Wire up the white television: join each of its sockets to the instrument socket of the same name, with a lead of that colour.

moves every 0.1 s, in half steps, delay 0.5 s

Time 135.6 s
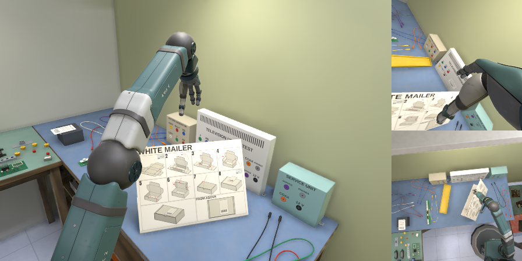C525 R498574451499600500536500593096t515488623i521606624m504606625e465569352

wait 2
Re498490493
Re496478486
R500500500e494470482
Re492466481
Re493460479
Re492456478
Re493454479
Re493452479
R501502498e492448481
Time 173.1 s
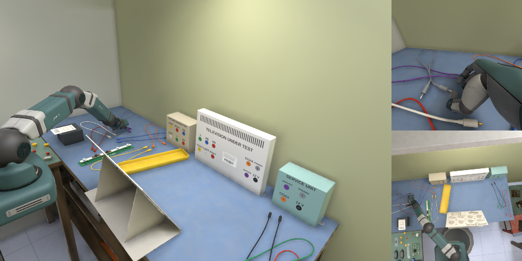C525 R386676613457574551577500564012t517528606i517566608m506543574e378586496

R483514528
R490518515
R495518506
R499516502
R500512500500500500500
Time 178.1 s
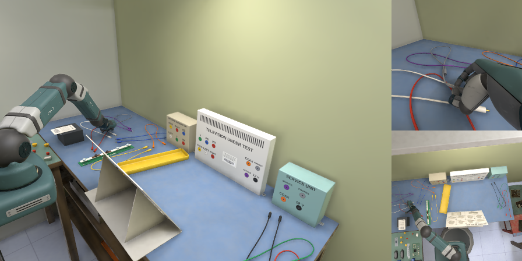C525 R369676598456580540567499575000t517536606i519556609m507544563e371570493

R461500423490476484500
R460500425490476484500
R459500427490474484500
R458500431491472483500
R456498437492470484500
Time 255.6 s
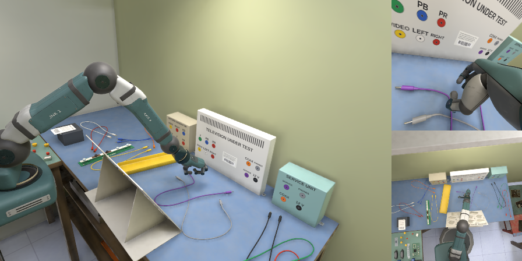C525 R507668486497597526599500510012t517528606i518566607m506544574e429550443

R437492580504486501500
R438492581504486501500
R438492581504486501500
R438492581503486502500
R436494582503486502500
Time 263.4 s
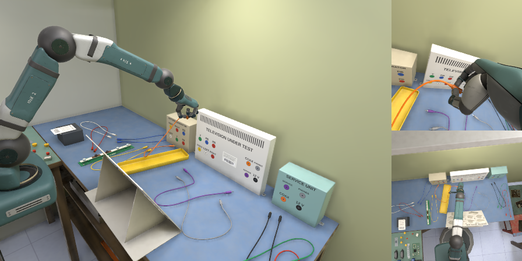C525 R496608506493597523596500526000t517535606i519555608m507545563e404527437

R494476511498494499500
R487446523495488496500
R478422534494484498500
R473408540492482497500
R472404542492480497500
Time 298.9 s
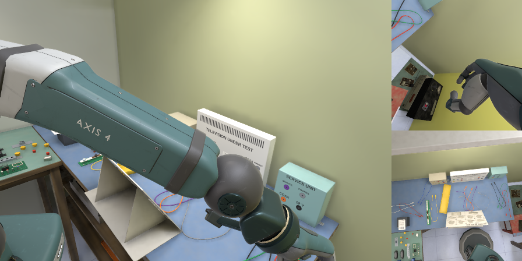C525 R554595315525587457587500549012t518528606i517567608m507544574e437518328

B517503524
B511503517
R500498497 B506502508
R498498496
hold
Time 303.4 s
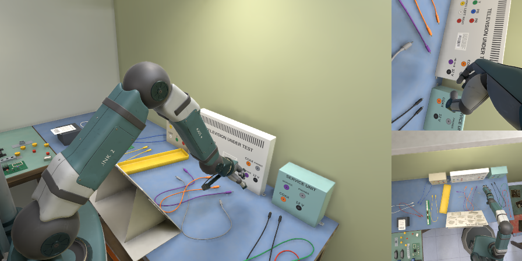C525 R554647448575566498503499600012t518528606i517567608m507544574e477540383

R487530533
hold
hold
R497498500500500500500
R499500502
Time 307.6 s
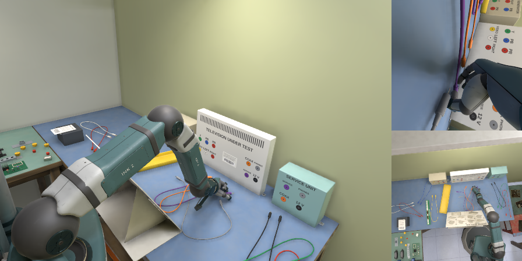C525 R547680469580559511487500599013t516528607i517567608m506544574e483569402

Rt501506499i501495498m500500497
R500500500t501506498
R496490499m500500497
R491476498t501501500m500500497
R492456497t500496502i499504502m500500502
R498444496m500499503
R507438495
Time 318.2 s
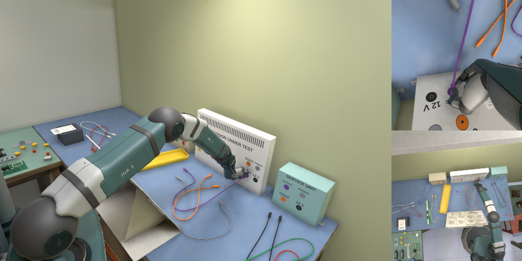C525 R564663482588536531454578542000t517534607i519553608m506545562e484570402

R503504500t501505498i501495498
R501504498t500499500i500501500
R500504497t500496501i500503500
R493500499500498500500t500494501i499505499
R483490499t500492499i498514499m500499505
R477486500500498500500t501494499i499511500m500499506
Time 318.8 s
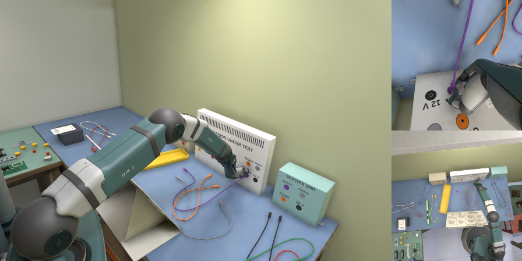C525 R564663483588536531454578542000t516534607i519553608m506545562e484570402

R477486500500498500500t501499499i499507500m500501507
R479486501500498500500m500500506
R482486501500498500500m500500505
R489492501t500501500m500499504
hold
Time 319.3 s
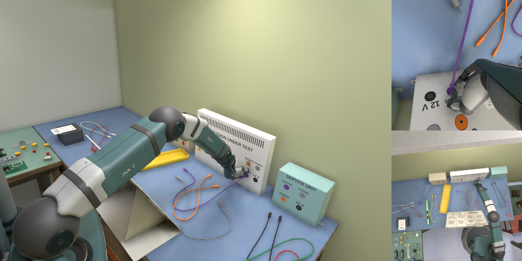C525 R562662482588536532453578542012t516527607i518563607m506544565e483567402

hold
hold
R486484489
R473466479
R474458475502504504500
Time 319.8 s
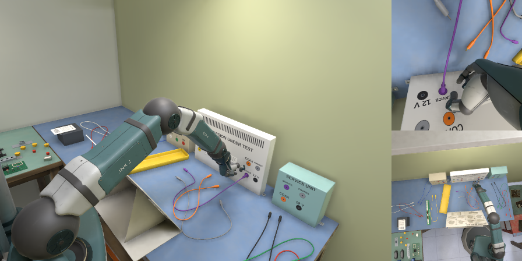C525 R558659483587536533453578541013t517527606i517567608m506544573e481563401

R484462475505510507500
R497478478510518510500
R506494479514524514500
R512504481516528515500
R512506481515528517500
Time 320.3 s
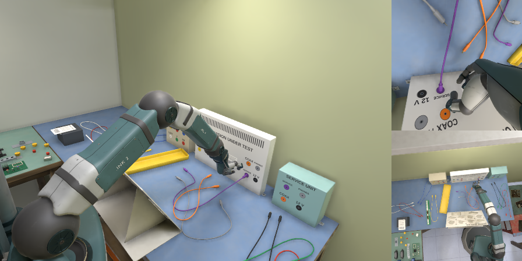C525 R553654479587536533452577542013t517527606i517567608m506543574e478556398

R512506481515528517500
R512504481518530516500
R512506481518530516500
R511506483516528515500
R511506483516528515500
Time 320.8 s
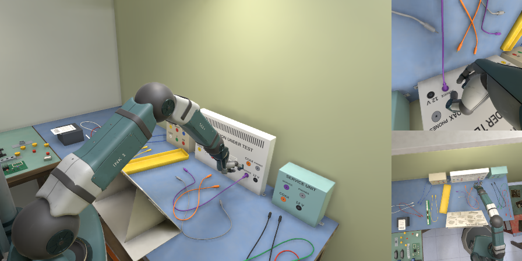C525 R554652473588544518455564562013t517527606i517567608m506543574e478552396

R512504481516528515500
R512504481517528514500
R511504483519528515500
R511506483518528516500
R512506481516528515500
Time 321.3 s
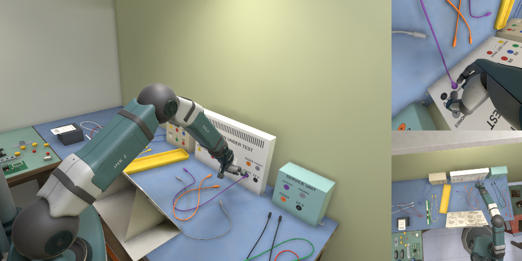C525 R557654467583556502466547582013t517527606i517567608m506543574e480552394

R512506481517528514500
R512506481519528515500
R512506481519528515500
R510506480517528514500
R510506480517526514500
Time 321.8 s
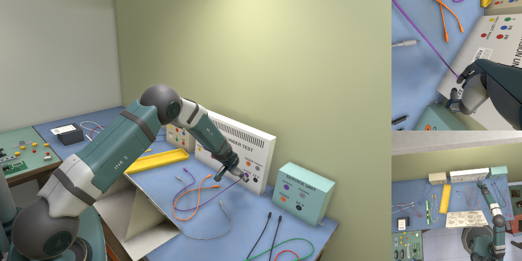C525 R560656462573568492485528595013t517527606i517567608m506543574e482552392

R511504483519526515500
R512506481519528515500
R512506481519528515500
R512506481520526513500
R510506480520526513500
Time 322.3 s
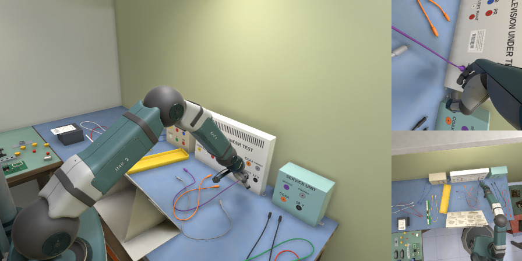C525 R563658457560579487508510599013t517527606i517567608m506543574e484552390

R510506480519526515500
R512504481520526513500
R510506480520526513500
R510506480520526513500
R510506480520528513500
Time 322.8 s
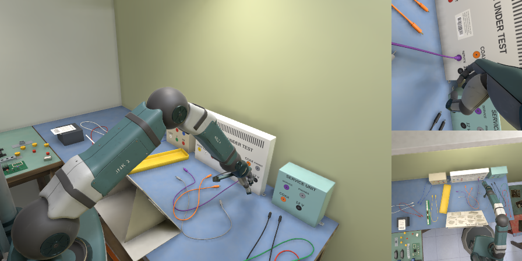C525 R565660452545589489533495594013t517527606i517567608m506543574e487552388

R510506480522526515500
R512506481520526513500
R512506481521526512500
R510508480523526513500
R510508480523526513500
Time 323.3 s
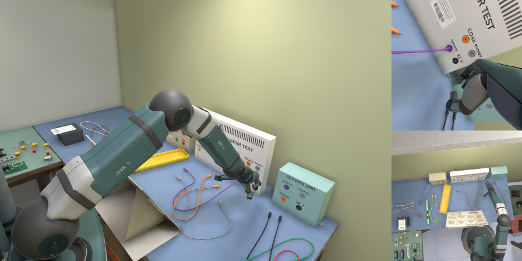C525 R567662447530595497557484580013t517527606i517567608m506543574e489553385

R510508480520526513500
R510506480521526512500
R509506482523526513500
R509506482523526513500
R510506480521526512500
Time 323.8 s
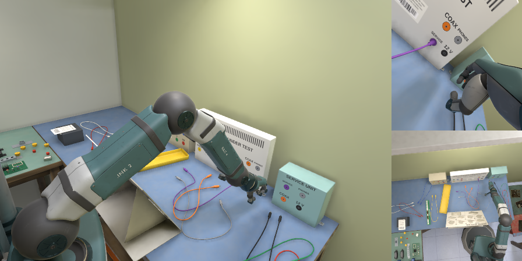C525 R570664443519597511578478559013t517527606i517567608m506543574e491553383

R510506480521524512500
R510506480524526511500
R510506480524526511500
R510508480524524511500
R510510480524524511500
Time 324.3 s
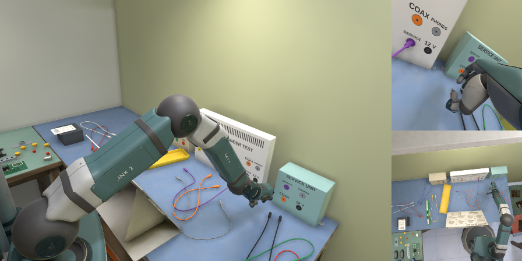C525 R572666439512595528592479533013t517527606i517567608m506543574e494554380

R510514480524524511500
R510520480524524511500
R512524481524524511500
R509528482524524511500
R508526483523522510500
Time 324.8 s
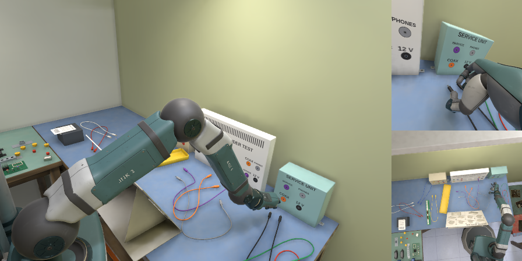C525 R575667434511588546599485506013t517527606i517567608m506543574e496556378

R507524485519518508500
R506514489510510503500
R504504495
hold
hold
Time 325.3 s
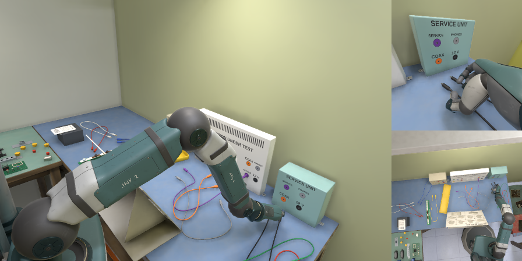C525 R577673430514577562598497481013t517527606i517567608m506543574e500561378

R505504517500498500500
R511508531499496502500
R513510536499496502500
R511512534500496500500
R509516525
R504518514
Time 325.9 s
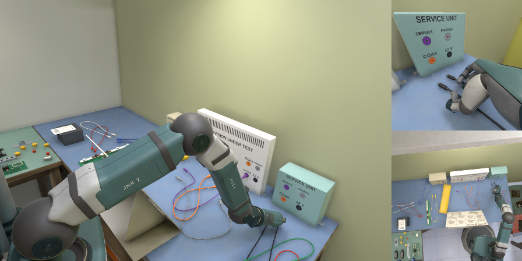C525 R578675430516574565597499477013t517527606i517567608m506543574e501564378

R501516506
R500514500
R500510500500500500500
hold
hold
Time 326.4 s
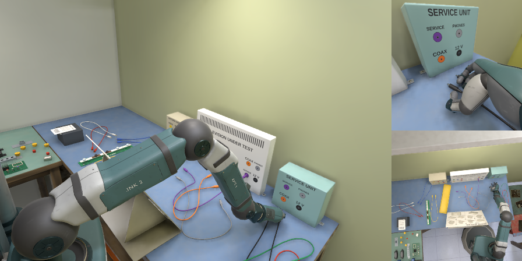C525 R581679438513575565598500480013t517527606i517567608m506543574e502570381

Ri500499501
hold
R497502500t500505500i500495500
R495500503
R491500505i500495500
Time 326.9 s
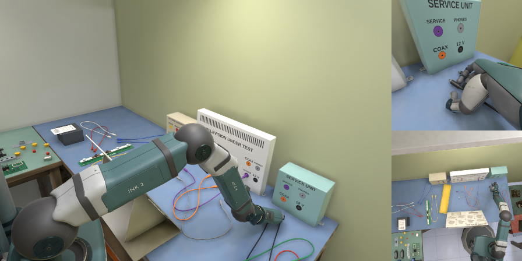C525 R581681438513574566598500481013t517527606i517567607m506543574e502572382

R489500504500498500500i500495500
R490500503t500501500i500501500
R492500504t500498500i500499500
R492502504t500499499i500498499m500500499
Rt500499500m500500498
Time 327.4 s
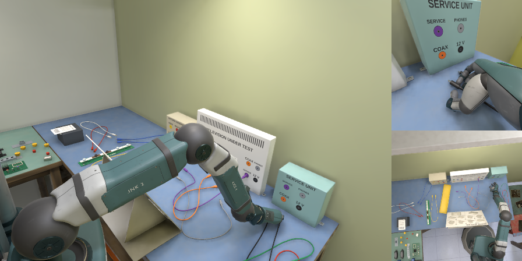C525 R580681439513574566598500481007t517531606i518563608m506543574e502571382

R499504502m500500497
hold
Ri500499500
Rm500500499
hold
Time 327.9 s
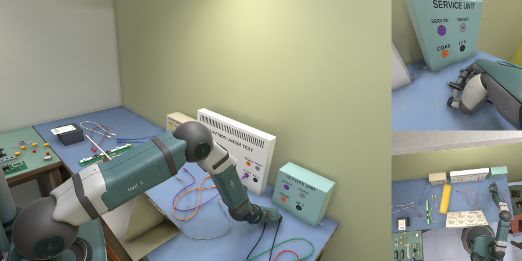C525 R578681440512574566598500482005t517532606i518560607m506543573e502571383

Rt500501500
hold
Rt500503499i500497499
Rt500507497i501493497m500500498
Rt501511495i502490495m500500497
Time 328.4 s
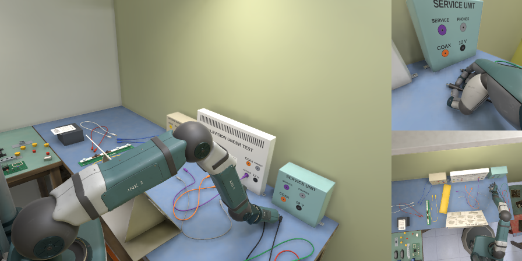C525 R578681440512574566598500482004t518532606i518558607m506543571e502571383

Rt501510496i502491496m500500497
Rm500500497
Rt501510496i502490495m500500497
R500492500m500500497
R500478500t501510495i500489494m500501498
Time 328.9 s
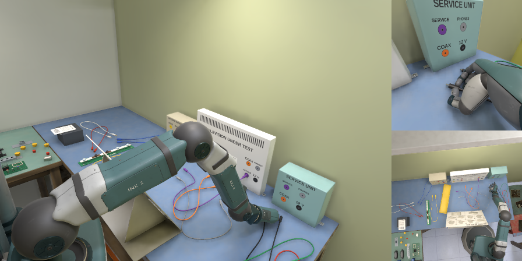C525 R578681440512574566598500482000t518535605i519556606m506543569e502571383

R498462503502500501500t501507497i497493496m500501498
R495448506503504505500t501504498i496496497
R487448513507508513500m500501499
R480460522512512520500
R476474527516516525500i501495498
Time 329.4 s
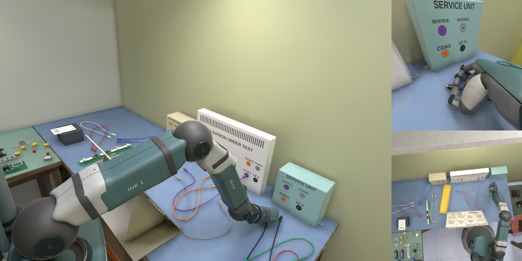C525 R578679440512574566598500482000t518535606i524555608m506544564e501569382

R475484529516518528500
R472488529516520528500
R472486529516520528500
R471486530513520528500
R472486532512520527500
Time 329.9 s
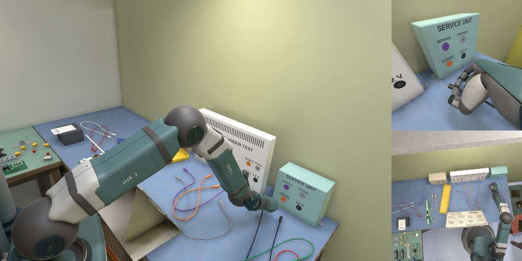C525 R574668444508569572595516474000t518535606i519556608m506545563e496560382

R472486529512522527500
R471488530510522529500
R474488533509522527500
R478492534509522525500
R493502535505518519500
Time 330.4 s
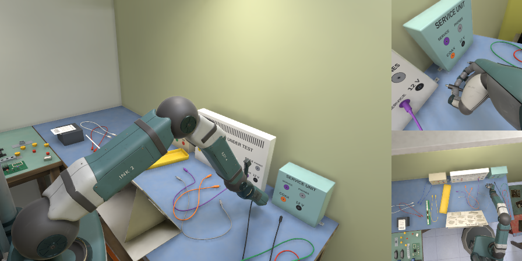C525 R566664452505561579581544461000t518535606i519556608m506545563e491556385

R511516537503510512500
R524522537
R528518532t500505498i500495497
R521510519
R509504507
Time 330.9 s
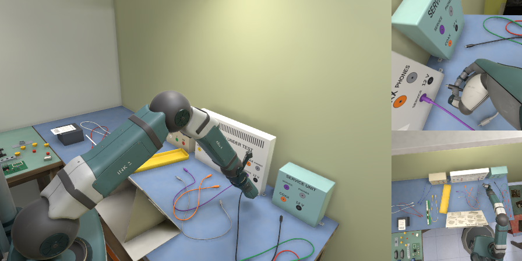C525 R561662461509555583559564451000t518535606i519556608m506545563e488555389

Ri501495497
hold
hold
R504496501507506498500
R509494505514510496500
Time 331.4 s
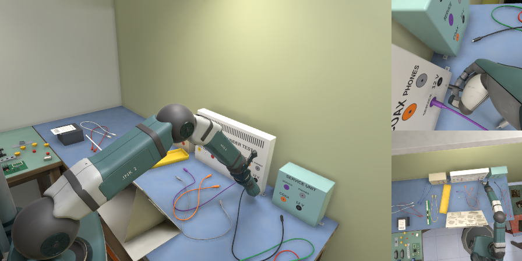C525 R566666468509555583556566450001t518535606i519556608m506545563e491564393

R511494506515510494500
R508494506512508494500
R506500505508504496500
R505506504
R505510504
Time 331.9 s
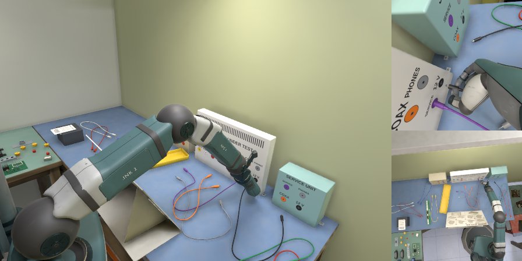C525 R567665469513551585556567451001t518535606i519556608m506545563e491564393

R502508504
R502506504
R502506504
R503506502
R503504502
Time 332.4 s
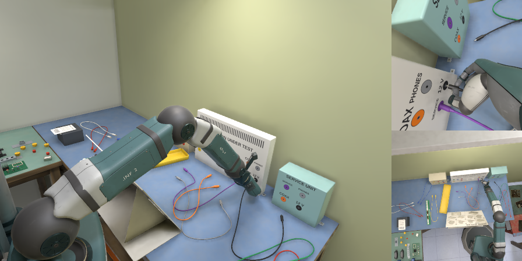C525 R569665470517545588556569454001t517535606i519556608m506545563e491566393

R503500502495498503500
R503496502491498508500
R503492502486496512500t501506497i501493496
R504490501483496515500t502507497
R506490502483496515500t502508496i502491495
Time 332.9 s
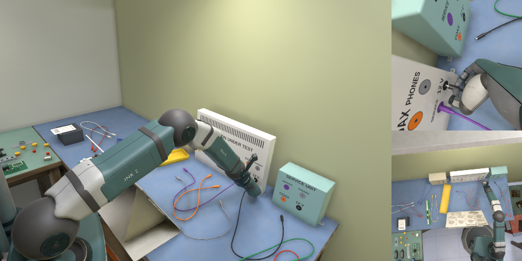C525 R570667471517545588556569454000t517535606i519556608m506545563e492567394

R506490502484494513500t502510495i502490494
hold
R503496502i502489493
hold
R502498504500500500500t502510495
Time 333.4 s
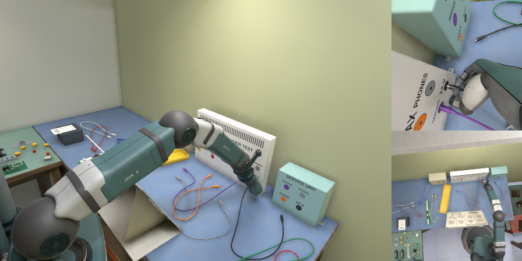C525 R570666471509557582550568447000t516535605i519556608m506545563e492569394

hold
R500496503t503510495i497490494
hold
Rt504512493i496489492
R501496506t504516491i496486490
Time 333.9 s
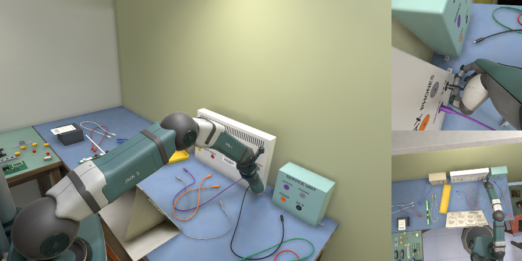C525 R570665471506561579549568445000t516536605i524555608m506545563e493570394

R501496508t505516490i497485489
R503496510t506517490i500483488
R503496510t505517490
R505496509
R508498509
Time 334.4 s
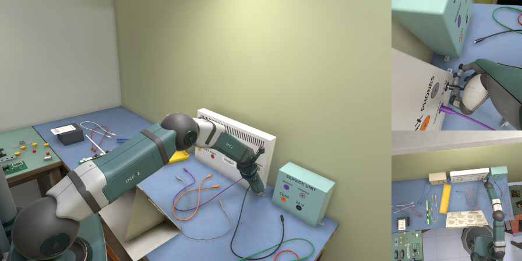C525 R570665471506561579549568445000t515536605i523556608m506545563e493570394

R507498511
R507498511
R505498509500498500500
hold
hold
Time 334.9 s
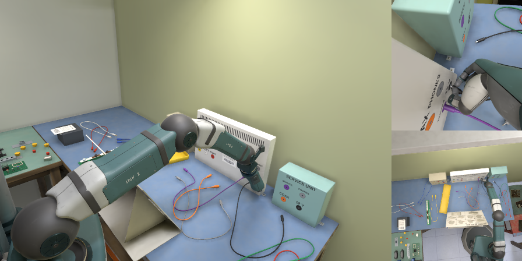C525 R571664473505561579549568445000t519535606i519556608m506545563e493572395

hold
hold
hold
hold
hold
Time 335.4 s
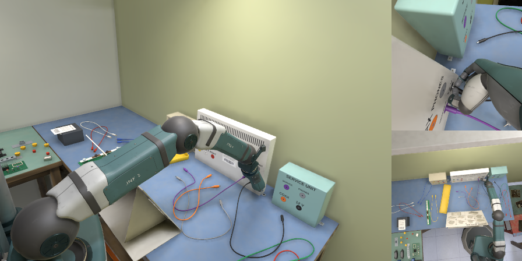C525 R572664473505561579549567445000t519535606i519556608m506545563e493573395

R492500497t501510494i502490494
R484500488t500501500i500499500
R484500488500500500500t499498500i500502500
R489500491t499496500i500504500
R495504493t499494501i499508500m500499502
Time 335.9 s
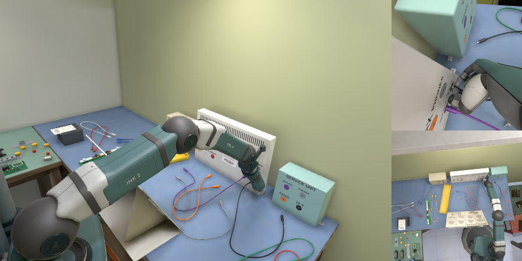C525 R572664473505561579549567445000t519535606i518556608m506545563e493573395

R495508493t499497500i499506500m500499506
R492508491m500498507
R490508490m500499507
Rm500500506
R500502497499500502500
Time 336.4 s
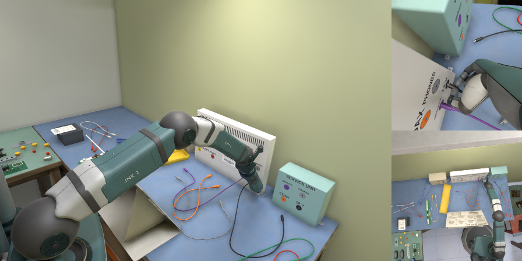C525 R569665471505561579549567445006t519532607i518560608m506545563e492569394

hold
hold
hold
R496498502t500505500i501494500m500500501
R493498502
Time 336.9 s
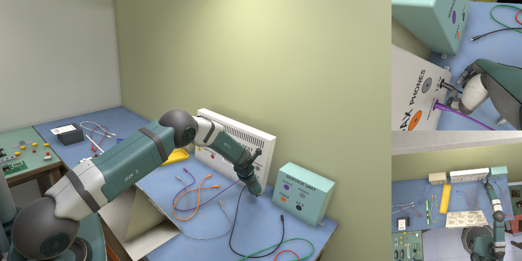C525 R567666469505561579549567445008t518531606i518564608m506543573e492568394

R494498501i501494499
Ri501494500
Ri501495500
R502500501i500495500
R502498501t500500499i500497498
R503496500t501507496i501493495m500500497
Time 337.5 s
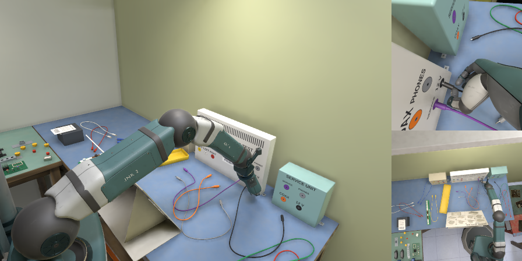C525 R567666469505561579549568445002t518534606i518559608m506544574e492567394

R504496498t502512492i503488491
R506496499t502515491i503486490m500500497
R507496501t502517490i504484489m500500497
R509496505m500500497
R513496510m500500497
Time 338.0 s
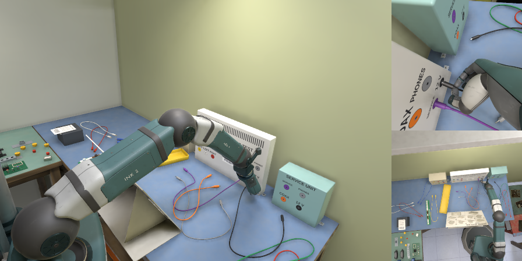C525 R567666469505561579549568445000t518535606i519554608m507544574e492567394

R514494514t502517490i504483489m500500497
R514494514
R516492515m500500497
R519490518
R521490519m500500497
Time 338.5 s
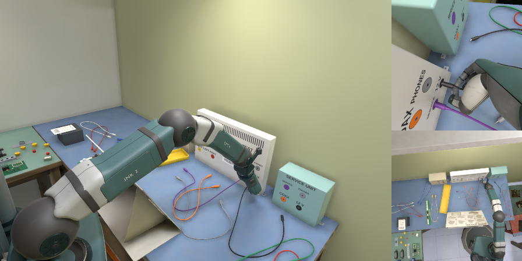C525 R567665469505561579549567444000t518536606i519553607m507544569e492568394

hold
R519490520
Rm500501499
hold
hold
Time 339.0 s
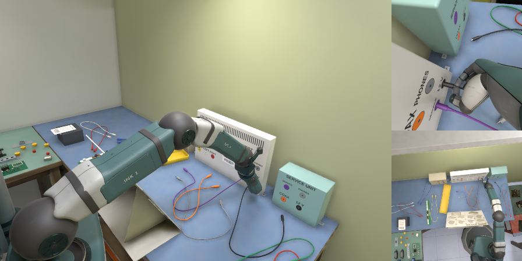C525 R568666470505562578548567444000t517538605i519553607m507544565e492570394

hold
R508494506t505514493
R500496497t504508496i502490492m500499502
R497498498t503498501i500503498m500499506
R497498498t502491502i498512499m500498508
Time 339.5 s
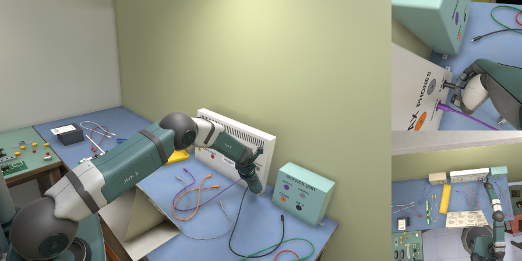C525 R568666470505562579548568444000t515539604i519553608m507545563e493570394

R497494490t501491503i497513500m499499508
R495490483500502500500t501489503i498511500m499500507
R493488479t500495500i499504500m500500503
R493486479500502500500m500501501
R495488481t500501499
